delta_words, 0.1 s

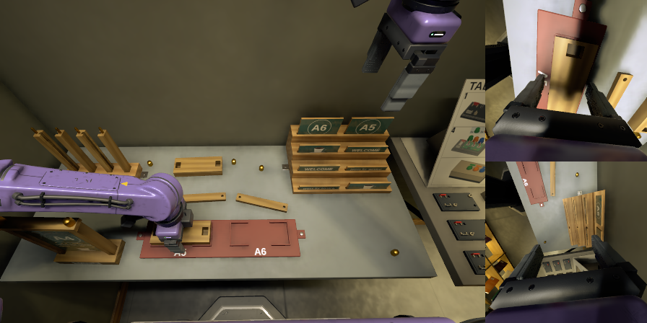R 240 254 347, 0 100 0, -1 0 100, 94. L -164 625 214, 0 100 0, -1 0 100, 80. Head -1 54. Camera 654, 0 81 58, 100 0 0

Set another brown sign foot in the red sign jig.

R right 0 tipaway 0 L up 18 away 3 tipaway 0
